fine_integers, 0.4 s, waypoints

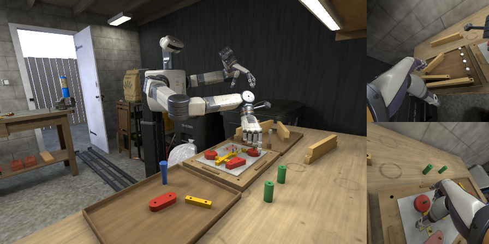R 639 -298 70, 0 1 -100, 43 -90 -1, 71, tips 15 -12 123, 15 106 124, 6 43 75, -10 40 66, -21 39 59. L 528 46 314, 0 0 -100, -100 0 0, 96, tips 15 12 123, 21 -106 124, 4 -106 125, -13 -107 122, -28 -104 102. Base. Camera 695 -1107 384, -43 87 -24, 90 44 -4
63908,-29777,7026,-30554,-6985,-89,7134,1514,-1180,12301,1535,10596,12361,603,4313,7535,-986,4018,6568,-2115,3870,5933,52758,4618,31408,22216,-22207,-2,9600,1502,1195,12310,2111,-10563,12424,399,-10617,12531,-1255,-10692,12153,-2815,-10435,10223,0,0,0

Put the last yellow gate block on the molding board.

62956,-32110,9448,-30464,-7666,192,4154,1517,919,12495,1478,8450,12569,592,4283,7453,-990,4022,6587,-2081,3874,5932,52758,4616,31407,22216,-22207,-1,9600,1499,1195,12310,2112,-10563,12425,399,-10616,12531,-1257,-10692,12153,-2817,-10435,10224,-2,-4,0
